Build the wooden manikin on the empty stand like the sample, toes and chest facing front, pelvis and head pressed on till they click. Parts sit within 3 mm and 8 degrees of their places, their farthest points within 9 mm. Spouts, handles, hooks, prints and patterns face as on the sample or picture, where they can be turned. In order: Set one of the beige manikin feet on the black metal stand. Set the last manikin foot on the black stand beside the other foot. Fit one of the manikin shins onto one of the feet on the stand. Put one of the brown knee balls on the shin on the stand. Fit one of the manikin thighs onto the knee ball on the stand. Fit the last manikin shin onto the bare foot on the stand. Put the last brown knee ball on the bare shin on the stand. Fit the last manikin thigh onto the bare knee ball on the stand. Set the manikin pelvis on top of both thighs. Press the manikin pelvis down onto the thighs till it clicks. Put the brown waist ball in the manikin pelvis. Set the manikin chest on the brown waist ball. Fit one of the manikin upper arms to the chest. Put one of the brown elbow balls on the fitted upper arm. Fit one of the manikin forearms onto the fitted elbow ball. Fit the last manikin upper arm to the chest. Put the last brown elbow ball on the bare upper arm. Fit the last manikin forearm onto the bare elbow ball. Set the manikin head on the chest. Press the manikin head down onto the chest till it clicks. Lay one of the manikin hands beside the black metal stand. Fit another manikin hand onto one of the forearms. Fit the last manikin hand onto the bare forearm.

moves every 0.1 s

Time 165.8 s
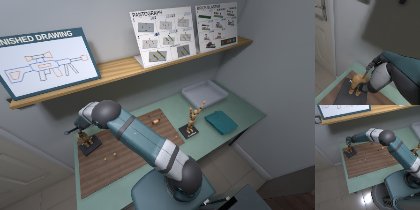C545 R362680360473594479440500580029t515516624i515577626m507544574e456576317 E472547

Rt500506500i500494500
R500499500t500512500i500488500
Rt500512500i500488500
Rt501511500i501487500
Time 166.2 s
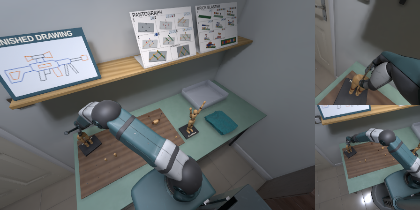C545 R362680360473594479440500580012t515527624i515566626m507544574e456576317 E472547

Rt500510500i500494500
Rt500504500i500494500
Rt500504500i500497500
Rt500502499i501495499
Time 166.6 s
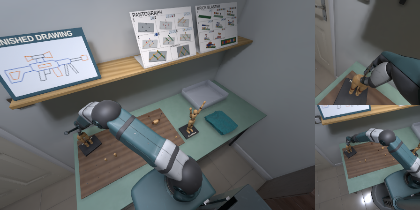C545 R362680360473594479440500580002t515534625i516559626m507544574e456576317 E472547

Rt500507498i501492497m500500498
Rt500501500i500500499m499500500
Ri500502501
Rt501500500i500500501
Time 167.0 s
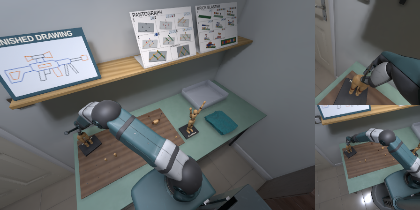C545 R362680360473594479440500580000t515536624i516557625m506544574e456576317 E472547

Rt501505498i501494498m500500498
R500502500t500500501i500501500m500500501
R500505500t499499501m500500501
R500507500i499503501
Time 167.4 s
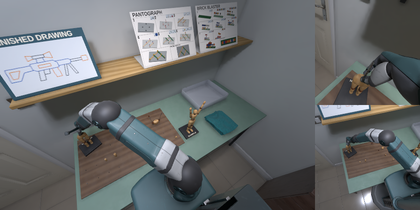C545 R362681360473594479440500580000t515536625i516557625m506544574e456576317 E472547

R500507500
R500506500501499500500
R500507499
R499510499500500500500
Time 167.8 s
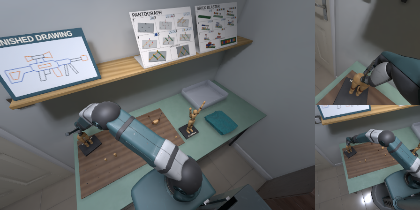C545 R361682360472594480439499579000t515536625i516558626m506544574e455578318 E472547

R499512499
R499514499
R499515499
Rt500500499i500501500
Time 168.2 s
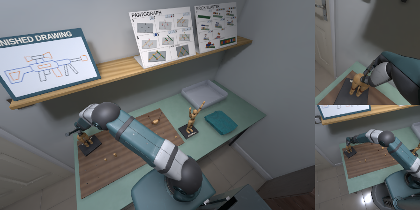C545 R360683360472594480440499580000t515536625i516557625m506544574e454579318 E472547

R500515499
hold
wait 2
R501508499t499501501
R501501500
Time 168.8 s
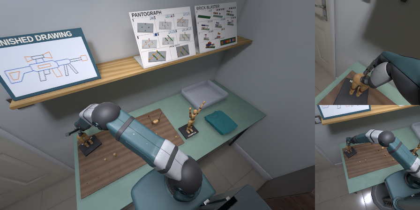C545 R361683360472594480440499580000t516535624i516557625m506544575e454578318 E472547

R502495500i499502501
R502490500
R501491501i499500500
Ri500499500
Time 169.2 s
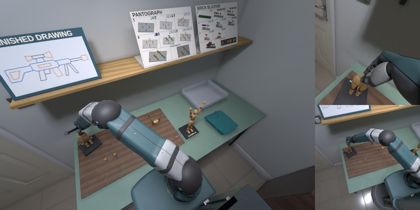C545 R362680360473594480440500580001t515536625i516559626m506544575e456576317 E472547

R500500500
hold
R502499501t500501500i500498500
R508499506500502500500
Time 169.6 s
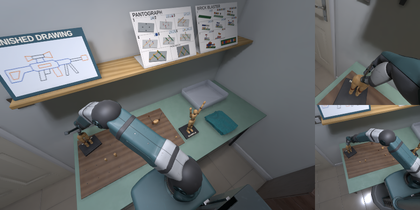C545 R362680360473594480440500580000t515536625i516558626m506544574e456575317 E472547

R516499512500503500500
R523501516500504500500
R527504519500505500500
R532513522499507501500
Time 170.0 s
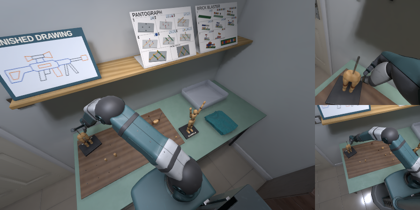C545 R371680366471594481444499583000t515537625i516557626m506544574e460572320 E472547

R536521525499509501500
R539526527499509501500
R540527528499509501500
R541527528499510501500
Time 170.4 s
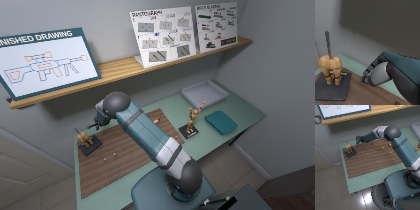C545 R386690377467593484456500590000t515537625i516557626m506544574e463574327 E472547

R541526528499510501500
R541527528499510501500
R541527529499510501500
R541527528499510501500
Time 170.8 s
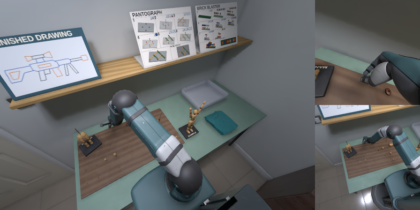C545 R401700387464592487468501595000t515537625i516557626m506544574e468580336 E472547

R541526528499510501500
R542527528499511501500
R542527528500511501500
R540526527500510501500
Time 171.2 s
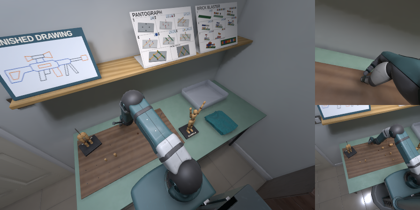C545 R420713400460591492485502599000t515537625i516557626m506544574e473588345 E472547

R537523526500510501500
R531519521500508501500
R524515516500506501500
R514508509
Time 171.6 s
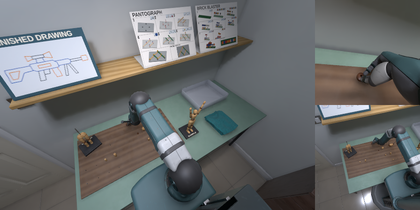C545 R433722409458591496496502600000t515537625i516557626m506544574e479595351 E472547

R506502504500501500500
R502500501
hold
Rt500496500i499505500
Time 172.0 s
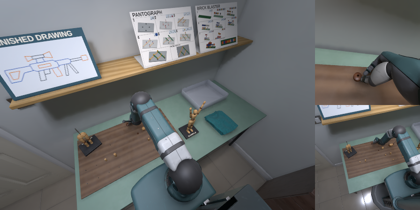C545 R434722410458591497497502600000t515537625i516557626m506544574e480595352 E472547

Rt500484500i499517500
Rt500483500i499517500
Ri500513499
hold
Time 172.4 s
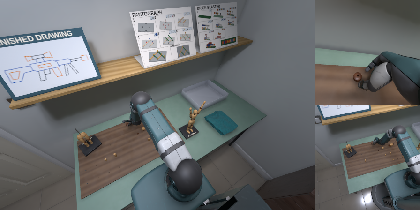C545 R434722410458591497497502600023t515520625i515574626m506544575e480595352 E472547

hold
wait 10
R499501500
R494505499500499500500
R489509499500498500500
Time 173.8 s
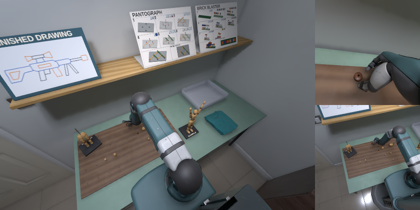C545 R433723410458591496497503600025t515519625i515575625m506544574e479596352 E472547

R488511500
R491511500500499500500
R495507499
hold
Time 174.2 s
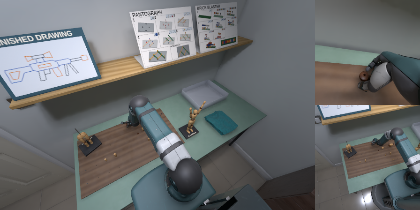C545 R429727410458591495495503600025t515519625i515575625m506544574e477601351 E472547

hold
R498501499500500500500
R497502499
R498502499500499500500
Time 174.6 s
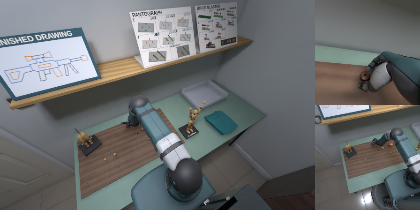C545 R429727410458590496495502600025t515519625i515575625m506544574e477601351 E472547

hold
hold
Rt500507500i500496501
hold
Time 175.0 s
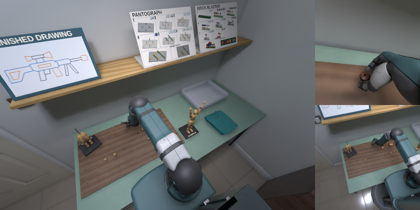C545 R429727410458591496494502600022t515522625i515574626m506544574e477601351 E472547

Rt500507499i500496500
R498502498t500506500i500493500
hold
Rt500503500
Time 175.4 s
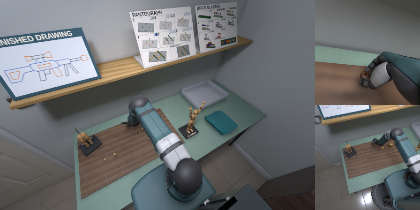C545 R429727410458591496494502600014t515529625i515572626m506544574e477601351 E472547

Rt500504500i500491499
Rt500504500i501490499
Rt500501500i501494499
Rt500505498i501491498m500500499
Rt501509497i502487497m500500497
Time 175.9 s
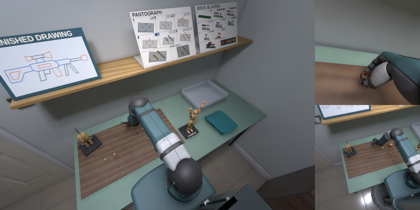C545 R429727410458591496494502600012t515530625i515570626m506544574e477601351 E472547

Rt501511497i501486497
R499500498m500500497
R499492498t501510497m500500497
R496481496m500500497
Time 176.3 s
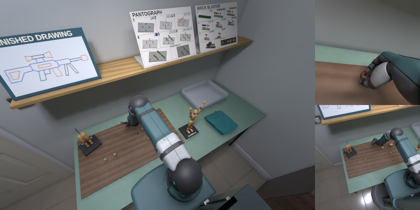C545 R429727409458591496494502600011t515530624i515569626m506544571e477600351 E472547

R487472490500497500500t501507498i501491498m500500497
R477468483500495500500t501505499i501494499m500500497
R469466478500493500500m500500497
R466465475500492500500
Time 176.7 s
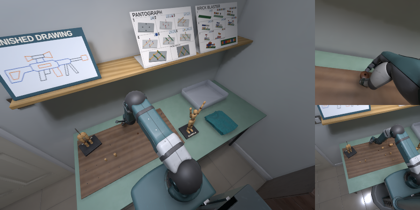C545 R420713403458591493488502599012t515529625i515569626m506544566e474589346 E472547

R464464473500492500500m501500500
R464465473499492500500t500507498m500500501
R464465473499492500500
R463464473500492500500
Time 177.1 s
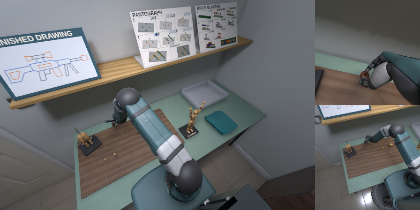C545 R406698392460591488476502597012t515529624i515569626m506544566e470577336 E472547

R464464473500492500500
R464464473500493500500
R464464474500493500500t501506499
R464464474500493500500
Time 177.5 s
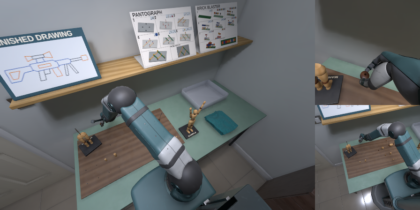C545 R391682381461591484465502594012t515529624i515569626m506544567e468568327 E472547

R464464473500493500500
R464465473500493500500t501507498i501493498
R466466474500493500500t501508498i501492498m500501499
R468468475500494500500t501507498i501493498
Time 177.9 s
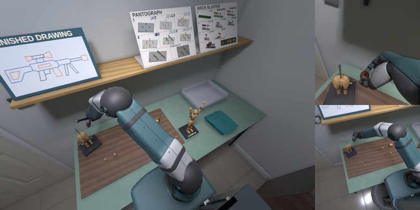C545 R376667370463591480456502590012t515529624i515569626m506544566e466563319 E472547

R473473479500495500500t501508498i501492498
R480479484500496500500t500506499i500494499
R489489491
R496497497m500499501
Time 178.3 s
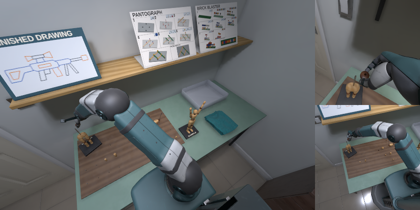C545 R368659363465591478451502587013t515529625i515569626m506545566e466561315 E472547

hold
hold
R493500495498500499500
R487501490496500498500
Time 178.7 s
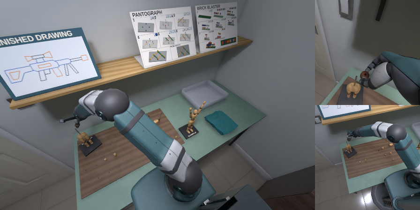C545 R366659362465591477451503587012t515529625i515569626m506544566e465562315 E472547

R487504490496500498500
R490506493497500499500
R495505497
R499504499
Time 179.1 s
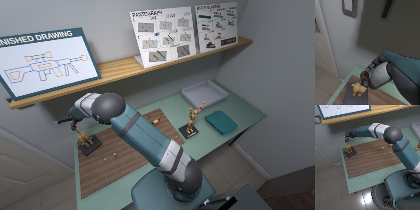C545 R362661359467590473451508587012t515529625i515569626m506544566e462565314 E472547

R500502500
R500503500500500500500
R500503500
R500503500
